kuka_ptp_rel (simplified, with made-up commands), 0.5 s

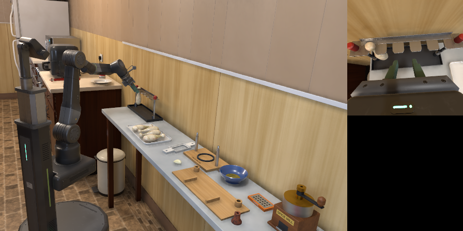R joints -4 19 80 -28 55 48, 615 -101 175, 48 -35 -80, -54 -84 4, 38. Torso joints 287. Base. Camera -1105 -1330 691, 84 45 -31, 48 -87 6

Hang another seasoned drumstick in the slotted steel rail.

PTP_REL {A1 12.25, A2 -7.26, A3 11.94, A4 6.14, A5 -8.58, A6 -11.27}
